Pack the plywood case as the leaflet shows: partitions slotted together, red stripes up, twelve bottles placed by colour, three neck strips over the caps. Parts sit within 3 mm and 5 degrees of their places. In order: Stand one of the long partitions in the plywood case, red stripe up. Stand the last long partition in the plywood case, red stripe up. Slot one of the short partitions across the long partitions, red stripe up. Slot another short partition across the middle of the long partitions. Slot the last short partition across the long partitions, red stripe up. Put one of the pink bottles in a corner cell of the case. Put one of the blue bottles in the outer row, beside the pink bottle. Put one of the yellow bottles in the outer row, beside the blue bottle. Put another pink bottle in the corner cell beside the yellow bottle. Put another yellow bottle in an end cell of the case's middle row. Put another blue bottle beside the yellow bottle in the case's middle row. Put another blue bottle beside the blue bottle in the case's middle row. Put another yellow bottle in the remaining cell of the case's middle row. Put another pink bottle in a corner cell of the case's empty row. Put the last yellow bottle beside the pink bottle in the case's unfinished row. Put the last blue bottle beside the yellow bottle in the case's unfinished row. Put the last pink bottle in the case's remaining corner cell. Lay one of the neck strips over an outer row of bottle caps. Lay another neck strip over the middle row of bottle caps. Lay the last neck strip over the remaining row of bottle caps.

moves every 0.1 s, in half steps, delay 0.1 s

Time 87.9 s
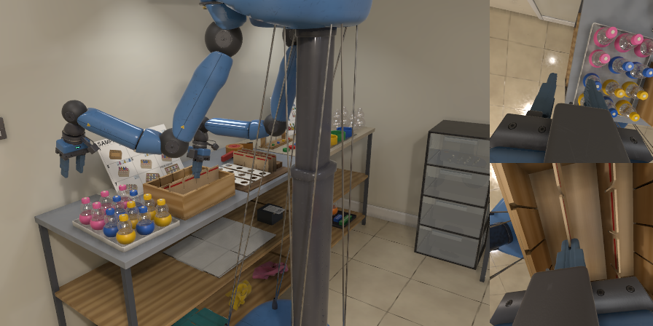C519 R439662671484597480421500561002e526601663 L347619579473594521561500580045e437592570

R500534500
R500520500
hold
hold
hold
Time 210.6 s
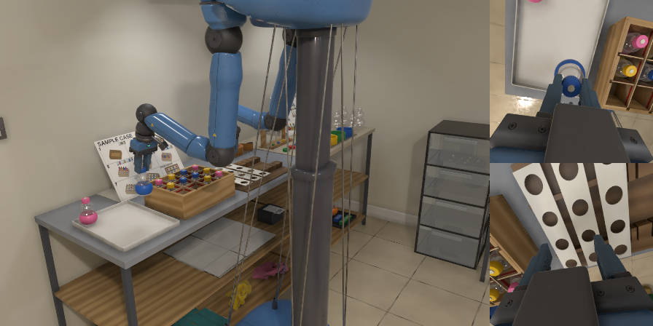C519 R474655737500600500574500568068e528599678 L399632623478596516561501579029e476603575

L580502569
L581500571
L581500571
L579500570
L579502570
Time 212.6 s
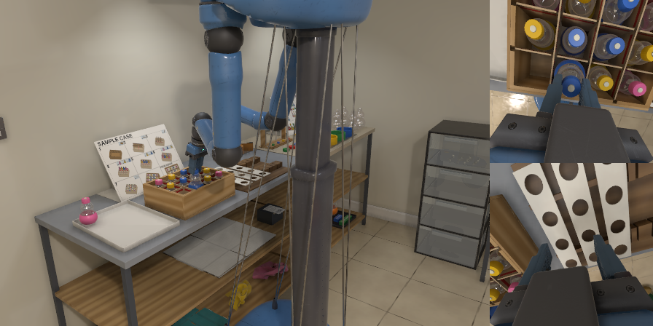C519 R474655737500600500574500568068e528599678 L440653659479596517561500579029e480603574

L500560500
L500542500
L500524500
L500510500
hold
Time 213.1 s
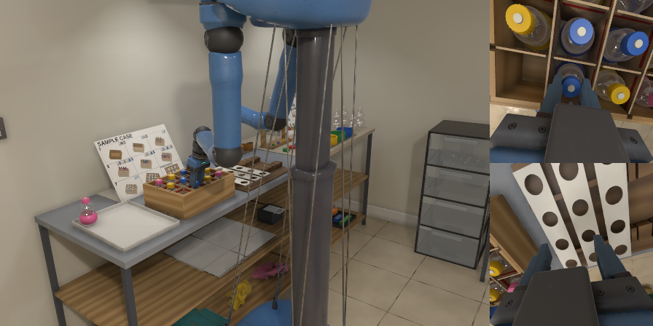C519 R474655737500600500574500568068e528599678 L440663659479596517561499579029e480603574

hold
hold
L502502499500500500512
hold
hold
L500500500
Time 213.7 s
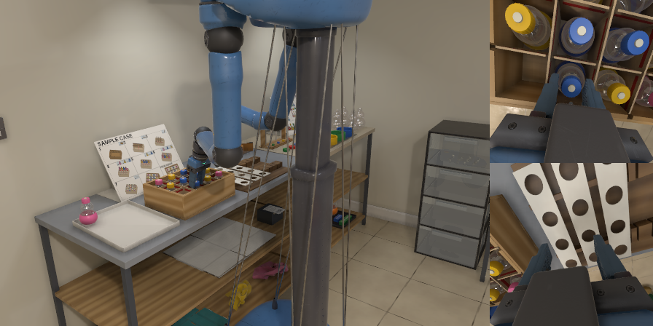C519 R474655737500600500574500568068e528599678 L440664659478596517561500579041e480603574

L500486500
L500466500
L489448496
L471434490
L447438481498500501503
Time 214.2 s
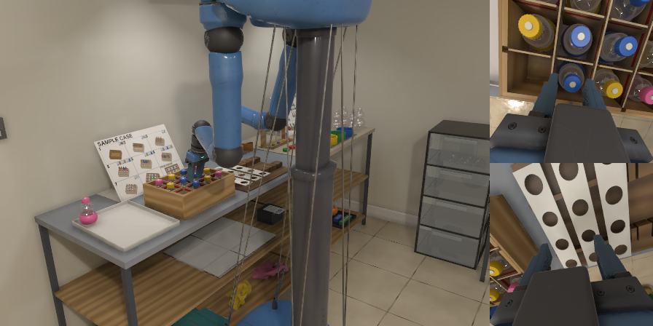C519 R474655737500600500574500568068e528599678 L438655658479596517561499579041e480603574

L422460472
L406480468501500502500
L400490467502500503500
L402494466502500503500
L402496466501500504500
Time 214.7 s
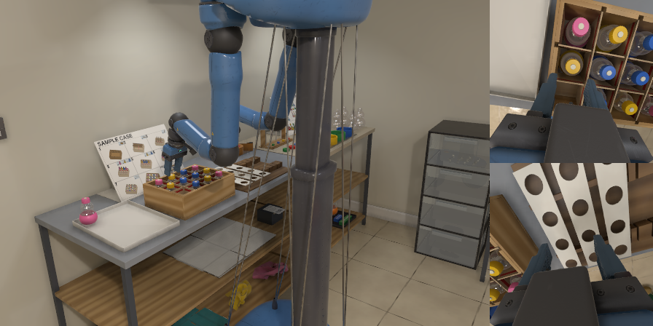C519 R474655737500600500574500568068e528599678 L415647650477596519561499579044e477603577

L400498464501500504500
L400498464501500504500
L402500466501500504500
L402500466502500503500
L400500467502498503500
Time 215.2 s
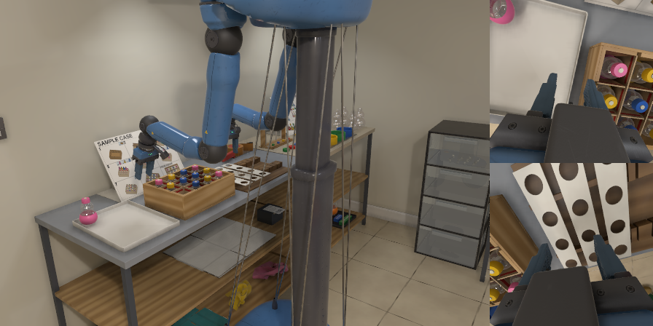C519 R474655737500600500574500568068e528599678 L384646639475595521561499579044e465601583

L402498466501498504500
L402498466501500504500
L402500466502500503500
L402502466502500503500
L403506464502500506500
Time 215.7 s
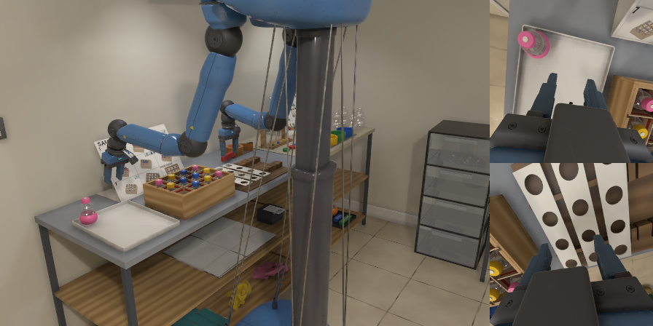C519 R474655737500600500574500568068e528599678 L356647630472593522561499579044e447595586

L406516468
L411530468
L430540476
L460544485
L485534494
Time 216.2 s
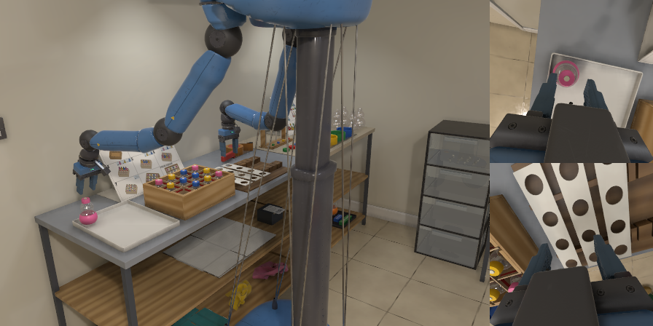C519 R474655737500600500574500568068e528599678 L336655622471593523561500579044e428585587

hold
L501500502
hold
hold
L500514500
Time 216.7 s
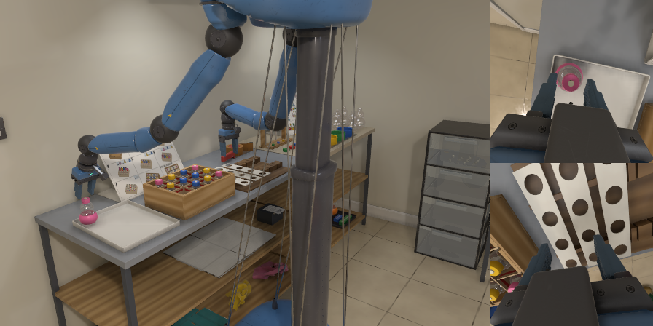C519 R474655737500600500574500568068e528599678 L335657622470593523561500579044e427584587

L501526502
L503526500
L503522500
L503514500501498502500
L501508502
